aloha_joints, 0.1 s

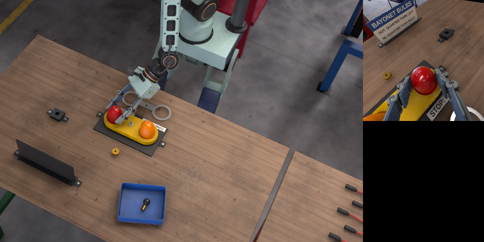R joints 23 23 28 141 -121 40 -31, 495 -95 62, 58 -39 -71, -56 -83 0, 56. Torso joints 320. Camera 1472 436 1646, -55 -16 -82, -42 90 10
[0.410, 0.395, 0.495, 2.458, -2.110, 0.692, -0.545, 0.41, 0.320]

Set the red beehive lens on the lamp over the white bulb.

[0.410, 0.396, 0.495, 2.458, -2.112, 0.692, -0.544, 0.49, 0.320]
